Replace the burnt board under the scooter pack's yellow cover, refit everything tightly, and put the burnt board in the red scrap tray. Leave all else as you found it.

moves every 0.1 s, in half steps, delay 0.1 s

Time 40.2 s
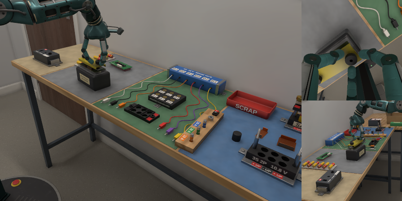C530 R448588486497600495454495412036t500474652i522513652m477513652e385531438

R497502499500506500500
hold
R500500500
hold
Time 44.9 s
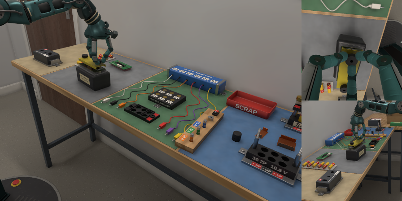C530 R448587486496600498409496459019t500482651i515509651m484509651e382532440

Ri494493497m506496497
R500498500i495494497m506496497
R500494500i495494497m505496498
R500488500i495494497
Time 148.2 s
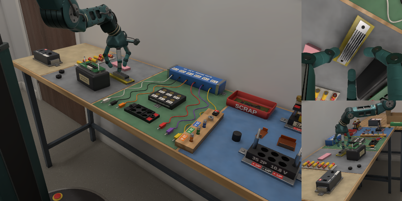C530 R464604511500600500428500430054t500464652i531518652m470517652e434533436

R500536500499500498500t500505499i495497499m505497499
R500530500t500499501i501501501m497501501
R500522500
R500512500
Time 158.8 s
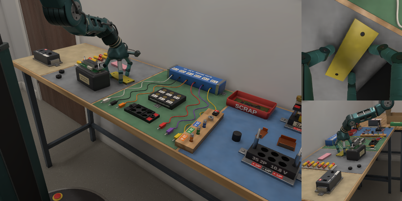C530 R465615509500600500428500430075t500455652i540523652m461523652e435532438

Rt500504499i495497499
Rt500505499i494496499m506496499
hold
Rt500507499i494496499m506496499
Rt500508499i495497499
Ri496497499
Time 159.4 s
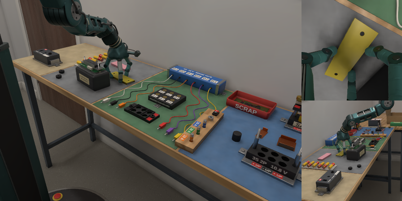C530 R465615509500600500428500430062t500459653i533519652m467519652e435532438

Rt500507499i496497499m504497499
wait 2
R500492500i497496499m504496499
R500482500i497496499m504496499
R500470500i497496499m503496499
R500466500i497496499m503496499
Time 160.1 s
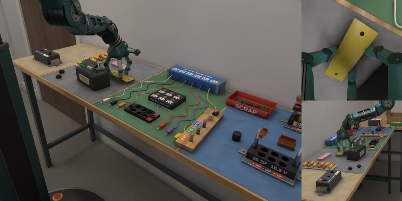C530 R465613509500600500428500430062t500459653i533519652m467519652e435532438

R500476500i497496499m503495499
Ri497496499m503495499
Ri498496499m503495499
Ri498496499m503495499
R500494500i498495499m503495499
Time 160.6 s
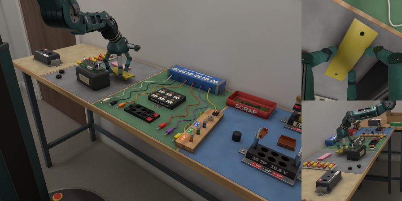C530 R465609509500600500428500430062t500459653i533519652m467519652e434533436

R499474498i498495500m502495499
R495448496i498495500m502495499
R486424493i498495499m502495499
R472414487i498495499m502495499
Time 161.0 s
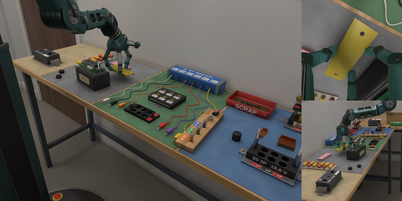C530 R465604509500600500428500430062t500459653i533519652m467519652e434534434

R454416478500500500500i495497499m505497499
R436428469500500500500
R421448462
R413466457
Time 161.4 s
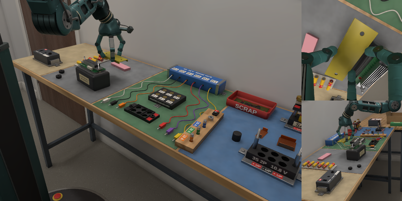C530 R456587505501600501428501430062t500458653i533519652m467519652e430536427

R416482458
R427496463500502500500
R449512474
R468524485
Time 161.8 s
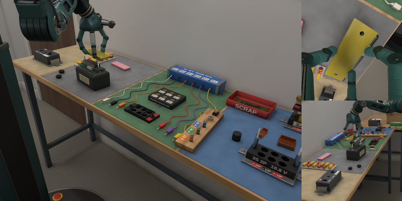C530 R441582497501600501428501431061t500458653i533519652m467519652e425538419

R486526493
R496522498
R500514500
R500506500501500502500
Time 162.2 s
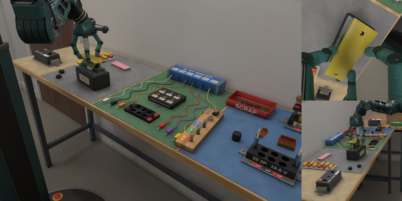C530 R435587494501600501427501431061t500458653i533519652m467519652e424539416

R500500500
hold
hold
R501500502499500498500
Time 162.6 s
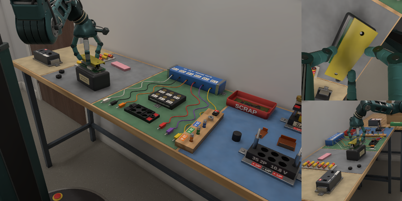C530 R435588494500600501428501431061t500458653i533519652m467519652e425539416

hold
R500504500499498498500
R500506500
hold
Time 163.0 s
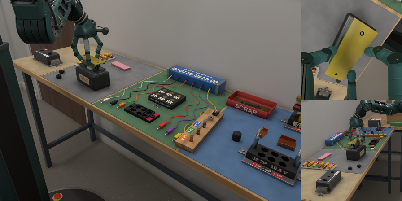C530 R435588494501600501428501431061t500458653i533519652m467519652e424539416

hold
hold
R500504500
R500510500
R500512500
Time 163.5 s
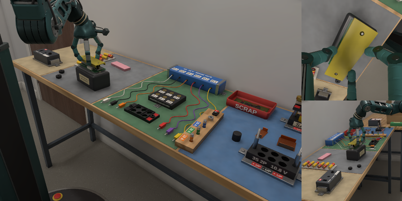C530 R436589494501600501428501431061t500458653i533519652m467519652e424539416

R500510500
Rt500504499i498499499m502499499
Rt500498499i504502500m496502500
Rt500495500i508504501m492505501
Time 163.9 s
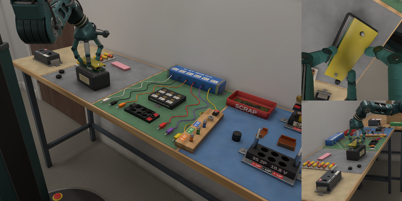C530 R436591494501600501428501431062t500458653i533519652m467519652e424539416

Rt500495500i508505501m492505501
Rt500496500
Rt500498500
hold
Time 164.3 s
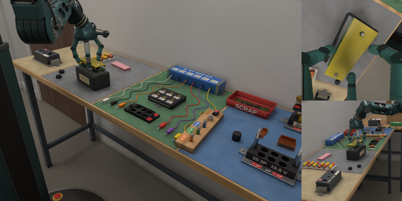C530 R436591494501600501428501431078t500452652i541524653m459524653e424539416

Ri500500499
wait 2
R500482500
R500464500
R500454500
R500460500
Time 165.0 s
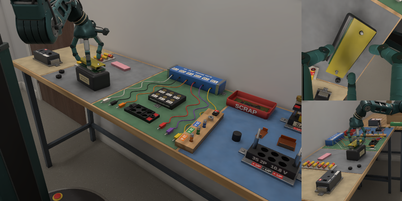C530 R436587494501600501428501431078t500452652i541524652m459524653e424539416

R500474500
hold
hold
hold
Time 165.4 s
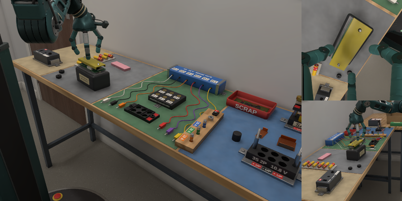C530 R435582494501600501428501431078t500452652i541524652m459524653e424539417

B497500497
B489500489
B476500476
B464501463
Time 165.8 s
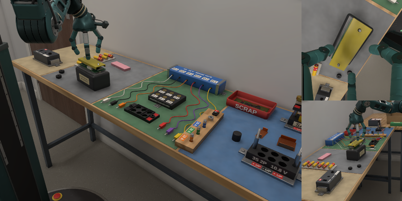C530 R435582494501600501427501431078t500452652i541524652m459524653e423539417

B452502452
R493498500499502498500 B444503444
B437503438
B433504434
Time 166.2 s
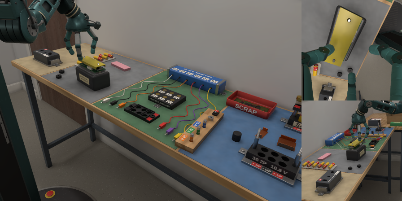C530 R428582492501600500419501441078t500452652i541524652m459524653e407539417

B431504432
B433504433
B437504438
B443503444
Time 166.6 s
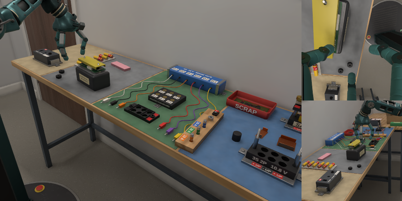C530 R417582490501600500409501458078t500452652i541524652m459524653e382539421

B451503453
B462502463
B474501475
R503502498 B487501489
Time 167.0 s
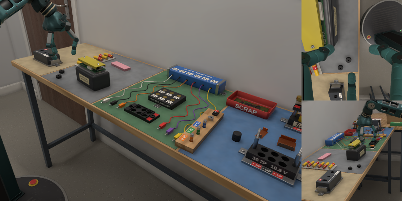C530 R408582491502600499404501472078t500452652i541524652m459524653e364539427

hold
hold
R503500498
R500500500500498500500
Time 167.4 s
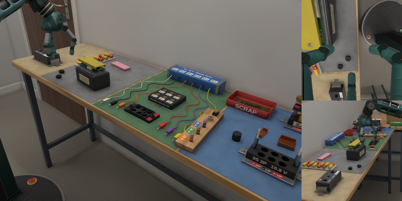C530 R407582491501600499404501474078t500452652i541524652m459524653e361539429

hold
hold
hold
hold
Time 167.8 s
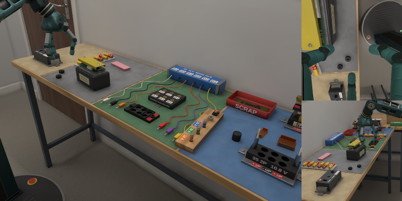C530 R407582491501600499404501473078t500452652i541524652m459524653e361539428

R489502519501496502500t500501500i499500500m501499499 B500500500
R473506542499494503500t500507500i494497500m506497499
R459518564498490504500t500512500i490494500m511494500
R453534570499488506500t500512500i490494500m510494500
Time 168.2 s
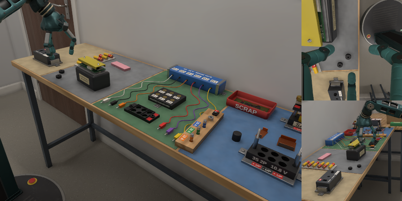C530 R405583495500600500404500471075t500454653i540523652m460523652e361538431

R459556564499486506500t500512500i490494500m510494500
R469572547499488506500t500502500i499499500m502499500
R482572527501490504500t500505499i494497499m506496499
R492562513502492503500t500504500i497498500m503498500
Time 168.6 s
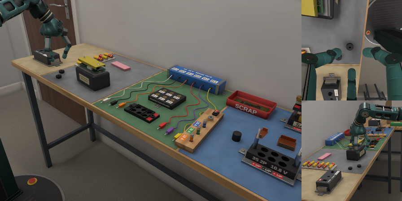C530 R396593507497600497407496462049t500468653i529517652m471517652e362536439

R498546504501494502500m504498500
R498534501501496502500t500499500i500500501m500500501
R500518500t500503499i495497499m505497499
Rt500501500i499499500m501499500
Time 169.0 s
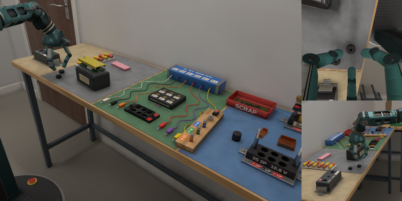C530 R395603509495600497409495458043t500471652i526515652m474515652e362536441

Rt500503500i497499499m503498499
Rt500499501i500500501m499501501
R500504500t500501500i499499500m501500500
R500520500t500503499i497498499m503498499
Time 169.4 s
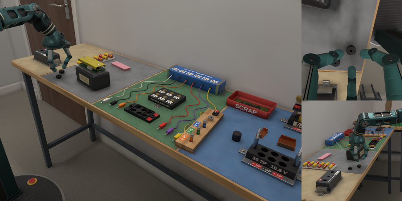C530 R395604509495600498409495458038t500472652i524514652m476514652e362536440

R498536501t500501500i499499500m501499500
R500540500t500502499i497498499m503498499
R500536500t500505499i494496498m506496498
R499530498t500500501i501500501m499501501
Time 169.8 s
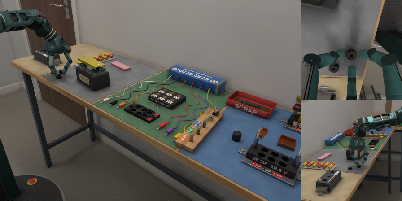C530 R395611509495600498409495458033t500475652i521512652m479512652e363535442

R499522498t500498501
R500510500
hold
R500500500
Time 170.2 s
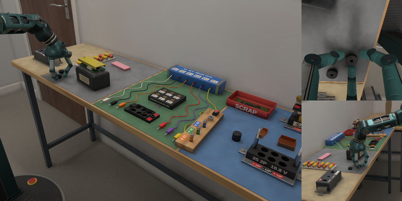C530 R395615509495600498409495458035t500474652i522513653m477513653e363535443

Rt500505500i495497500m505497500
hold
Rt500505500m505497500
Rt500505500i495497500m505497500
Rt500505500
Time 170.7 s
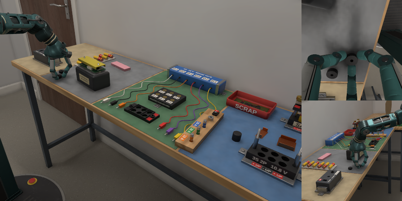C530 R395615509495600498409495458025t500479652i518510653m482510653e363535443

Rt500502499i496498498m504498498
Rt500505498i493496496m508495496
Rt500508495i489494493m512493493
Rt500508496i490494495m510494494
